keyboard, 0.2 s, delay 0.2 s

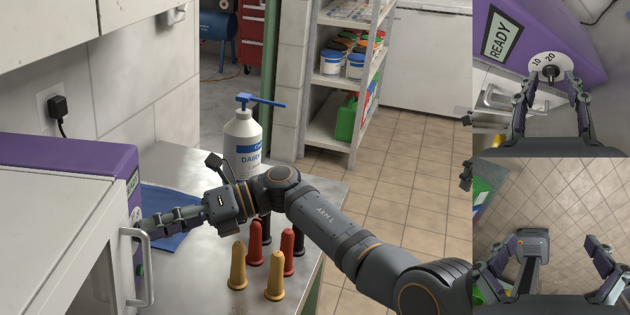R 590 590 981, 0 100 0, 93 0 38, 106. L -121 515 684, -95 27 -18, 9 76 64, 45. Camera 650, 2 48 88, 100 -3 0

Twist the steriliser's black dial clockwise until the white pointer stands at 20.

L> d31 r14 w6
